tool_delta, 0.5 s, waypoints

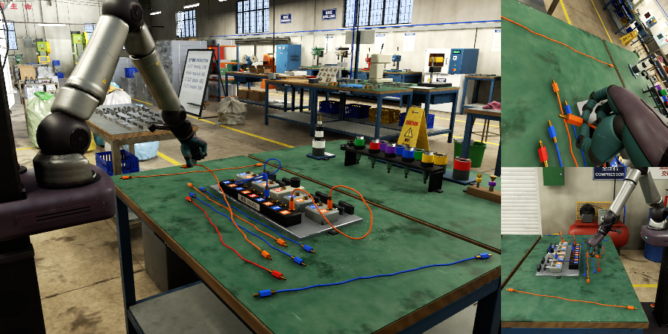R -201 402 1404, 12 99 -3, 27 0 96, 0, tips 17 37 106, 21 54 108, 6 45 63, -10 42 56, -22 42 51. Base. Camera 510, 0 27 96, 100 0 0

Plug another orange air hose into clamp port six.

R441516451490463465501t504512493i499491494m500500500r499501499l500500500 B500500500
